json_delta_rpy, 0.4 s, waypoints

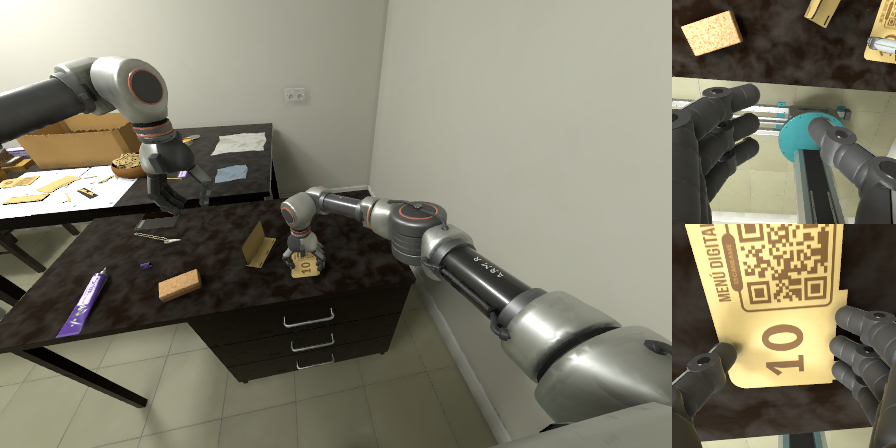R 659 -9 733, 0 -1 -100, -5 -100 1, 69, tips 0 -45 145, 23 44 146, 0 42 146, -23 44 146. L 625 231 1048, 0 0 -100, 0 -100 0, 36, tips 0 27 145, 23 -26 147, 0 -26 147, -23 -26 147. Base. Camera 131 -16 1362, 74 -14 -66, -18 -98 0

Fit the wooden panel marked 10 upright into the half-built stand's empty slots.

{"right": {"position": {"x": -0.1, "y": -0.2, "z": 0.7}, "rotation": {"roll": 0.2, "pitch": 0.1, "yaw": 0.1}, "grip": 0.40, "thumb": {"thumb_x": 0.0, "thumb_y": 32.8, "thumb_z": -6.9}, "index": {"index_x": 0.0, "index_y": -19.5, "index_z": -2.0}, "middle": {"middle_x": 0.0, "middle_y": -20.7, "middle_z": -3.1}, "ring": {"ring_x": 0.0, "ring_y": -19.5, "ring_z": -2.0}}, "left": {"position": {"x": 1.2, "y": 0.1, "z": -0.7}, "rotation": {"roll": 0.0, "pitch": 0.1, "yaw": 0.0}, "grip": 0.29, "thumb": {"thumb_x": 0.0, "thumb_y": 0.5, "thumb_z": 0.1}, "index": {"index_x": 0.0, "index_y": 0.4, "index_z": 0.3}, "middle": {"middle_x": 0.0, "middle_y": 0.4, "middle_z": 0.3}, "ring": {"ring_x": 0.0, "ring_y": -0.4, "ring_z": 0.1}}}
